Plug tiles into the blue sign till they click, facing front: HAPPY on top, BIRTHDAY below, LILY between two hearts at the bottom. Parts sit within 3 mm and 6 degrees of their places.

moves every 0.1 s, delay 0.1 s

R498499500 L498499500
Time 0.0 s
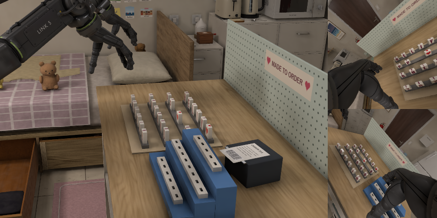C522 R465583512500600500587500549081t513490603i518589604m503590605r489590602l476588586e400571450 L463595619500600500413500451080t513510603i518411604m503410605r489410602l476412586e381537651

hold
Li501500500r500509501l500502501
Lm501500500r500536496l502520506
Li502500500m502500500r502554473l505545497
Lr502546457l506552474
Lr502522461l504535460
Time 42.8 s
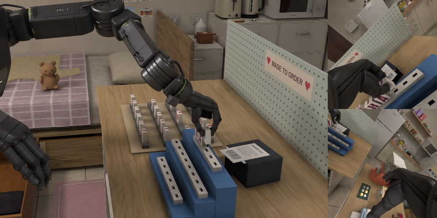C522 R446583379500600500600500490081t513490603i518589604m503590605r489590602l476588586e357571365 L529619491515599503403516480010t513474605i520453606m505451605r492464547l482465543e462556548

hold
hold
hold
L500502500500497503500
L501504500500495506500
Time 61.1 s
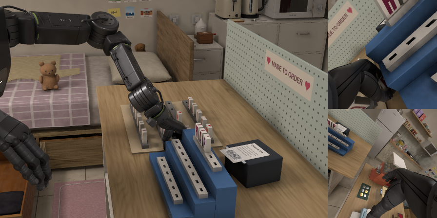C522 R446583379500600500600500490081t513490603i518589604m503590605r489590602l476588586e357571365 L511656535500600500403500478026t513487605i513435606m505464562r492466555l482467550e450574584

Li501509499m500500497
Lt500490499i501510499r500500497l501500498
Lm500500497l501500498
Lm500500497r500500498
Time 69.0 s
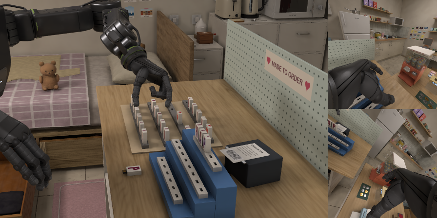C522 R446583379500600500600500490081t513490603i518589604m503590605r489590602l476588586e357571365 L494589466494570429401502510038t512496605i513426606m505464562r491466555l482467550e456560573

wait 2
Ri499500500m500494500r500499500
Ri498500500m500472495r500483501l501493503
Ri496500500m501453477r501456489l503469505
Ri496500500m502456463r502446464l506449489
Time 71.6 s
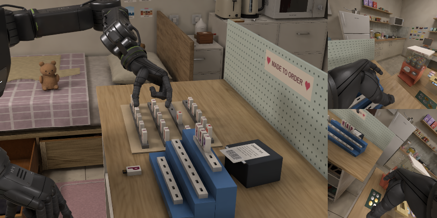C522 R453610386503599510599496512060t513489603i513588604m505537562r491534555l482533550e359593369 L494589466494570429401502510038t512496605i513426606m505464562r491466555l482467550e456559573

R533533566503476492500e536536513
R534528576502473490500e543533515
R533522585501471488500e548529517
R530515591500469487500e552524518
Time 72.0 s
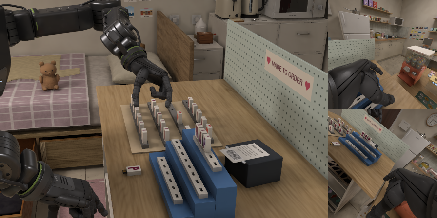C522 R464622406507599515592487538060t513489603i513588604m505537562r491534555l482533550e371605374 L494589466494570429401502510038t512496605i513426606m505464562r491466555l482467550e456559573

R526509595498468486500e555517519
R520504597496467485500e557510519
R513501595494466484500e558504519
R506500591492466483500e556497519
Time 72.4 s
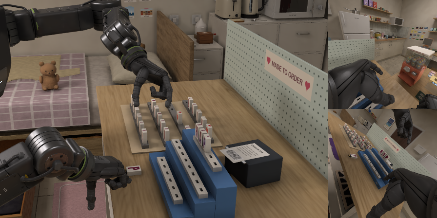C522 R474627438516597517569476569060t513489603i513588604m505537562r491534555l482533550e390611380 L494589466494570429401502510038t512496605i513426606m505464562r491466555l482467550e456559573

R500500584490467483500e554491518
R495501576489469483500e551486518
R491503566489471484500e547483517
R488505556488472485500e542480515
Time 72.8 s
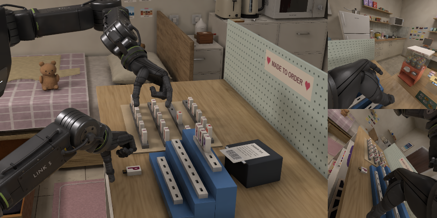C522 R476627467529595515532476592060t513489603i513588604m505537562r491534555l482533550e409609386 L494589466494570429401502510038t512496605i513426606m505464562r491466555l482467550e456559573

R487507546488475486500e537478514
R487509537489478487500e532478513
R488509528490481489500e527479511
R490509521491484491500e522481509
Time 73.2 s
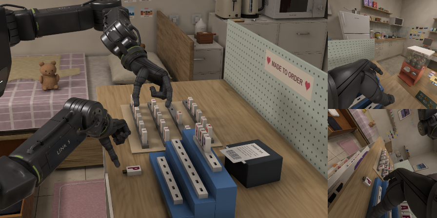C522 R473630484541591512499487599060t513489603i513588604m505537562r491534555l482533550e422602392 L494589466494570429401502510038t512496605i513426606m505464562r491466555l482467550e456559573

R491508514492487492500e518484508
R493506510494490494500e513487506
R495504506496493496500
hold
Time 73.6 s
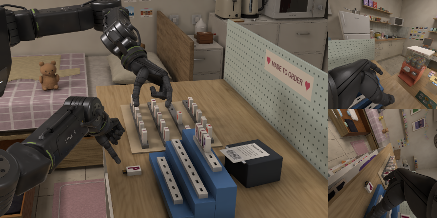C522 R470633490548587511482498598060t513489603i513588604m505537562r491534555l482533550e428596394 L494589466494570429401502510038t512496605i513426606m505464562r491466555l482467550e456559573

hold
hold
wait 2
R499499500499500500500
R498499500
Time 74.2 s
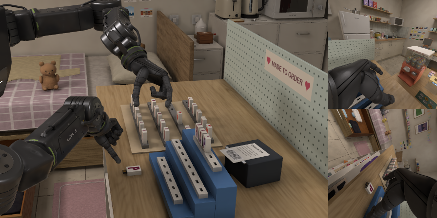C522 R470633491549587511479500598060t513489603i513588604m505537562r491534555l482533550e429596395 L494589466494570429401502510038t512496605i513426606m505464562r491466555l482467550e456559573

hold
hold
hold
R502504508t500504501i500496501
R505509517t500509501i500490501
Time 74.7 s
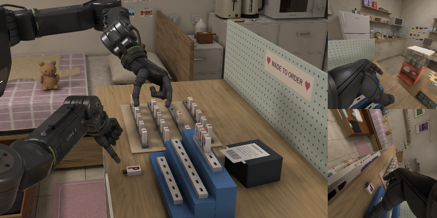C522 R469633491549587510479500598060t513489603i513588604m505537562r491534555l482533550e429595395 L494589466494570429401502510038t512496605i513426606m505464562r491466555l482467550e456559573

R509515526t500512501i500488501
R510518531t500513500i500491499
R510521530t500512500i500492499
R507523524501500499500t500505500i500497500
